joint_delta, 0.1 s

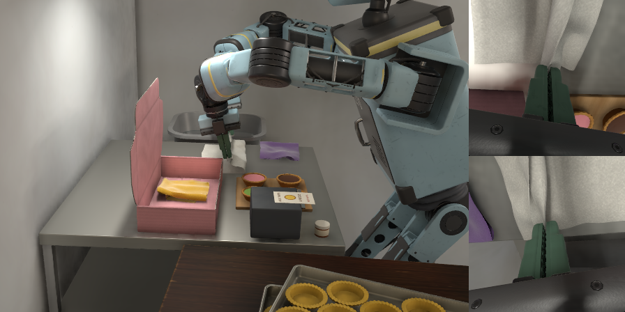R joints 125 34 -116 94 111 -77 -37, 481 -191 56, -24 1 -97, 97 -1 -24, 2. L joints 125 9 -117 80 120 -73 -31, 484 25 58, -24 -2 -97, -97 2 24, 2. Torso joints 432. Base. Camera 458 1451 580, 0 -94 -35, -100 -1 3

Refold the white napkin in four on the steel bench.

R498499499497476517503499 L498496497493477510504498
